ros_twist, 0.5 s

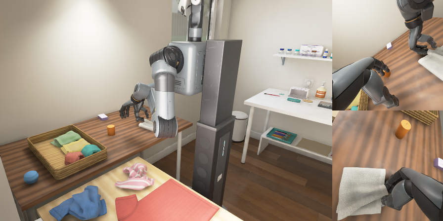R 460 -31 786, -27 -50 -83, 38 73 -56, 17, tips 16 30 123, 25 63 124, 6 65 125, -14 62 121. L 362 171 884, 0 0 -100, -100 -9 0, 74, tips 16 -2 124, 28 -92 125, 6 -92 124, -17 -92 121. Base. Camera -560 910 1378, 61 -70 -36, -75 -66 2

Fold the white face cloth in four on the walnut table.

right_twist: {linear: {x: 0.002, y: 0.006, z: -0.005}, angular: {x: 0.00, y: 0.00, z: 0.00}}
right_gripper: {position: 0.009}
right_thumb: {thumb_x: 0.001, thumb_y: 0.006, thumb_z: -0.001}
right_index: {index_x: -0.001, index_y: -0.005, index_z: -0.001}
right_middle: {middle_x: 0.000, middle_y: -0.010, middle_z: 0.000}
right_ring: {ring_x: 0.001, ring_y: -0.007, ring_z: 0.000}
left_twist: {linear: {x: 0.000, y: 0.000, z: 0.000}, angular: {x: 0.00, y: 0.00, z: 0.00}}
left_gripper: {position: 0.074}
left_thumb: {thumb_x: 0.000, thumb_y: 0.000, thumb_z: 0.000}
left_index: {index_x: 0.000, index_y: 0.000, index_z: 0.000}
left_middle: {middle_x: 0.000, middle_y: 0.000, middle_z: 0.000}
left_ring: {ring_x: 0.000, ring_y: 0.000, ring_z: 0.000}
cmd_vel: {linear: {x: 0.000, y: 0.000}, angular: {z: 0.000}}
